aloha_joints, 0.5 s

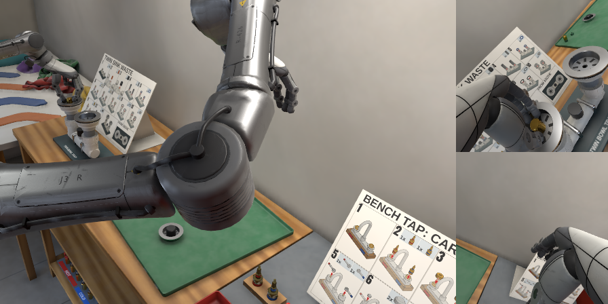R joints 89 54 -48 89 -111 94 -131, 667 -141 490, 0 0 -100, 100 0 0, 104, tips 9 -10 133, 25 112 135, 7 113 135, -11 113 131. L joints -24 73 31 90 93 -65 -29, 404 748 194, -2 -1 -100, -98 19 1, 23, tips 15 -30 134, 26 -70 135, 6 -69 135, -11 -45 64. Torso joints 846. Base. Camera 239 -785 843, 42 75 -51, 88 -46 5
[-0.412, 1.275, 0.540, 1.575, 1.617, -1.139, -0.504, 0.22, 0.015, -0.030, 0.134, 0.026, -0.070, 0.135, 0.006, -0.069, 0.135, -0.011, -0.045, 0.064, 1.549, 0.948, -0.842, 1.553, -1.931, 1.645, -2.287, 1.00, 0.009, -0.010, 0.133, 0.025, 0.112, 0.135, 0.007, 0.113, 0.135, -0.011, 0.113, 0.131, 0.846, 0.000, 0.000, 0.000]

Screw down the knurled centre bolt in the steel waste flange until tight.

[-0.445, 1.171, 0.440, 1.883, 0.783, -1.199, 0.834, 0.21, 0.015, -0.031, 0.135, 0.026, -0.070, 0.135, 0.007, -0.070, 0.135, -0.011, -0.044, 0.070, 1.548, 0.946, -0.844, 1.553, -1.933, 1.643, -2.287, 1.00, 0.009, -0.010, 0.133, 0.025, 0.112, 0.135, 0.007, 0.113, 0.135, -0.011, 0.113, 0.131, 0.847, 0.000, 0.000, 0.000]
